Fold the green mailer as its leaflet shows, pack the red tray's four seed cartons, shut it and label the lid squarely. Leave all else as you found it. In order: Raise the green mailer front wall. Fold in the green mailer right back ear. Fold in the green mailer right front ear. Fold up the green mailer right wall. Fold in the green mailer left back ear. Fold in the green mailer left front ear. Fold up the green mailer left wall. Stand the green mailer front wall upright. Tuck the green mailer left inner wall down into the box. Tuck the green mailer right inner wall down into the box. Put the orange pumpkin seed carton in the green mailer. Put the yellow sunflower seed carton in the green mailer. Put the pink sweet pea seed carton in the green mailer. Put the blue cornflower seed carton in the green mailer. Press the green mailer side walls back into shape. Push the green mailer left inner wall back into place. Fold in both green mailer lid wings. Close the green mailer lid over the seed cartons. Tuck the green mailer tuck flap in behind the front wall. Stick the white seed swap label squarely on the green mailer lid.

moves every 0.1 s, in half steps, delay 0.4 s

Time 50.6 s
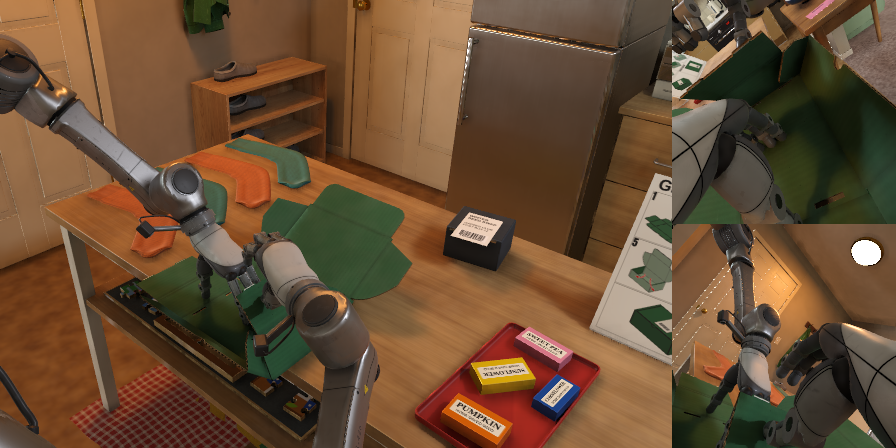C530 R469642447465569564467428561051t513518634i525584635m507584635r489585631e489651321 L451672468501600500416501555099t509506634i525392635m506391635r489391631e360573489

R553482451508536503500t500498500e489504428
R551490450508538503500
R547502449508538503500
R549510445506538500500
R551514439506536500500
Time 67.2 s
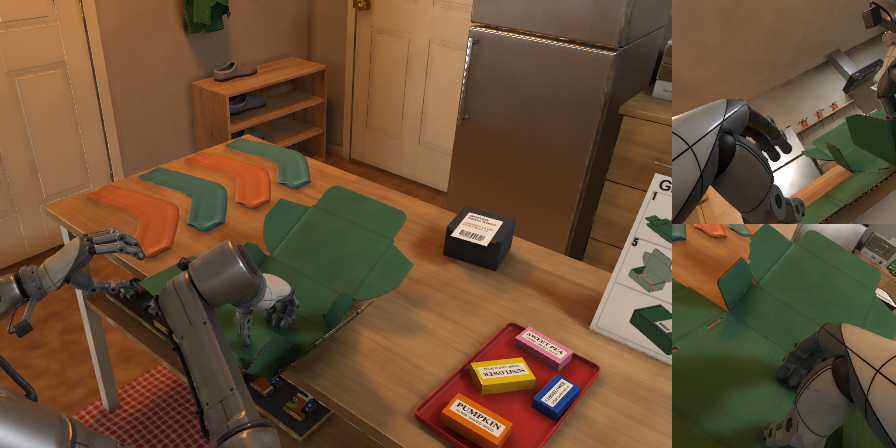C530 R469671452488599510558499581052t513517634i525584635m507585635r489585631e482652345 L406660477576547544459588476052t513483634i525415635m506415635r489414631e283619466

Le483550439
Le488552437
Le492550436
L502522507
L506554519
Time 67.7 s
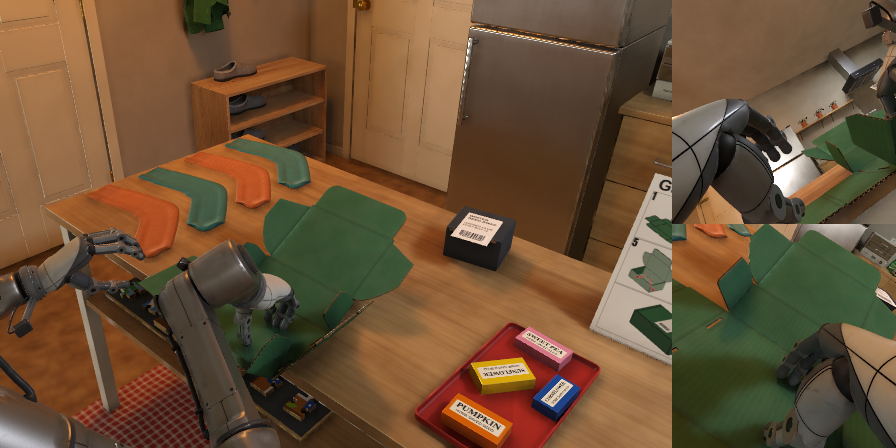C530 R468671452488599510558499582052t513517634i525584635m507585635r489585631e482652345 L406660477576547544459588476052t513483634i525415635m506415635r489414631e276632452

L517560529
L529542533502502501500
L532510530501502503500
L526480522499504504500
L521454512496506507500
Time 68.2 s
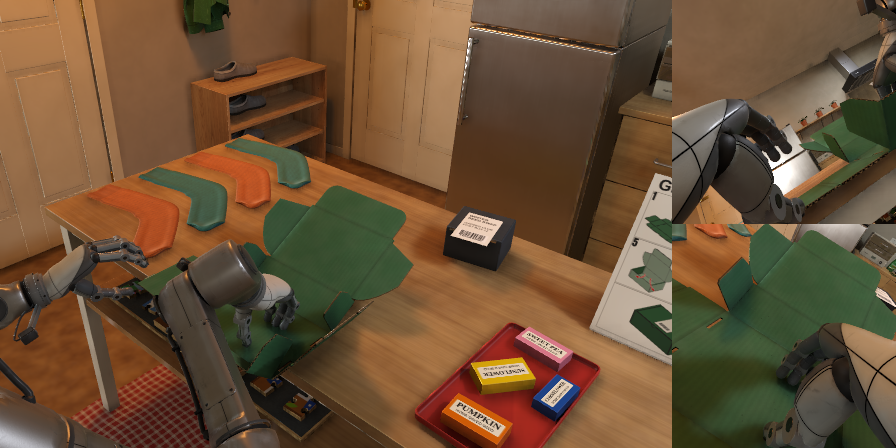C530 R468671452489599510558499582052t513517634i525584635m507585635r489585631e482652345 L407667480576547544460588476052t513483634i525415635m506415635r489414631e276641442

L520440503495508509500
L522434497495510509500
L525432494497510509500t500499500e504498506
L530436491497510509500t500498500e513518494
L534438486497512508500e523524495
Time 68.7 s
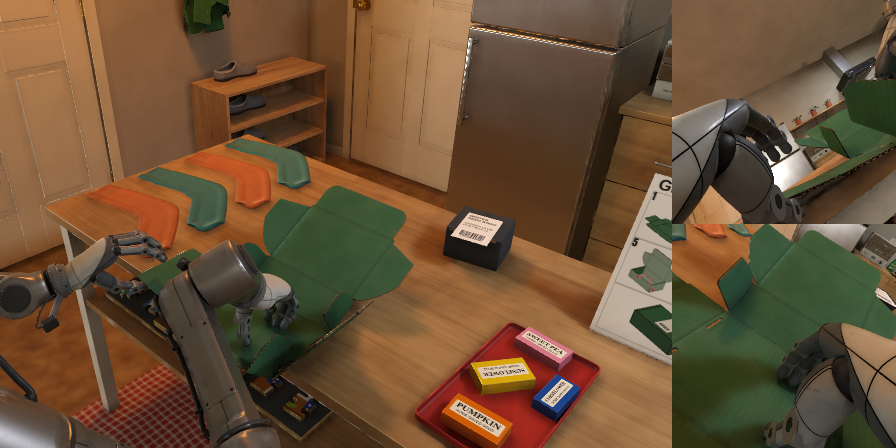C530 R468671452489599510558499581052t513517634i525584635m506585635r489585631e482652345 L413665486576550541456587476052t513484634i525415635m506415635r489414631e282640449

L541442480498514506500t500497500e526500522
L545448475498516506500e527466556
L547456474498520506500e531456564
L548462472499526504500t500497500e535466552
L551468469499530504500e542484538
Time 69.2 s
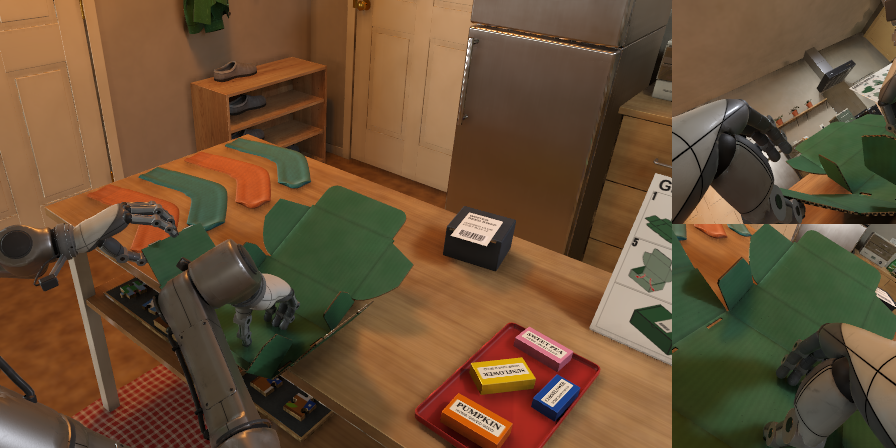C530 R468671452489599510558499581052t513517634i525584635m507585635r489585631e482652345 L421649484576558531446582479053t513485634i525415635m506415635r489414631e284641450

L552476465498530506500
L555480464498532506500t500497500
L557486465499534504500
L557494465501532504500
L555502462500532506500
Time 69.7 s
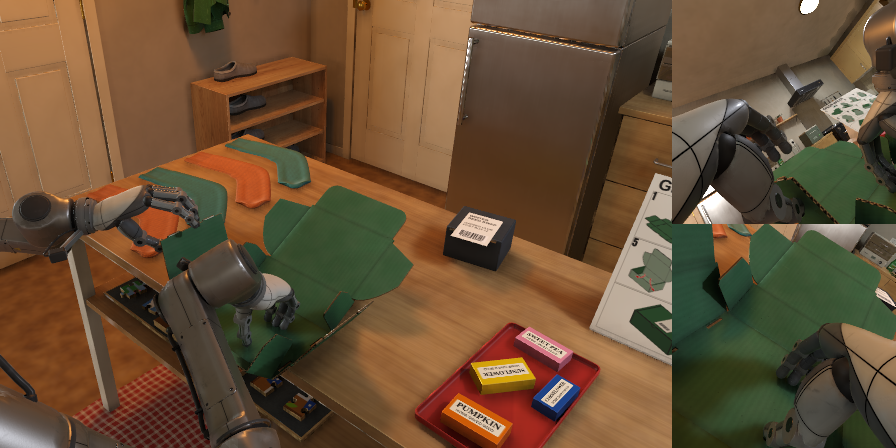C530 R468671452489599510558499581052t513517634i525584635m507585635r489585631e482652345 L433639476577562513439579490051t513483634i525415635m506415635r489414631e293633464

L553510463500532506500t500499500
L548520464502534507500
L541524468502530507500
L533524473500524506500t500501500
L515514486
